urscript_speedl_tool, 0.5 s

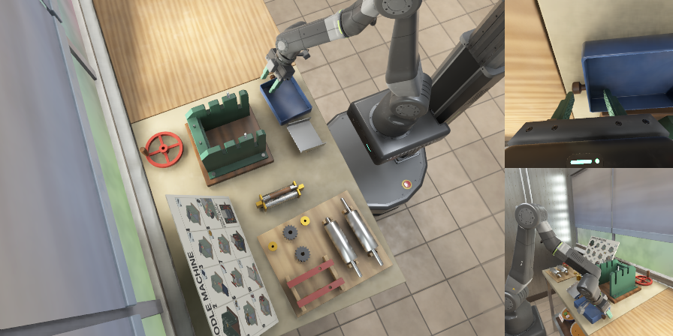R 24 1122 702, -42 88 -21, 45 0 -89, 56. Base. Camera 1144, -3 95 31, 100 3 0

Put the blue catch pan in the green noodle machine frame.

speedl(in_tool([0.001, 0.000, -0.001, 0.00, 0.00, 0.00]), a=5)
rq_move(255)
set_base([0.000, 0.000, 0.000])
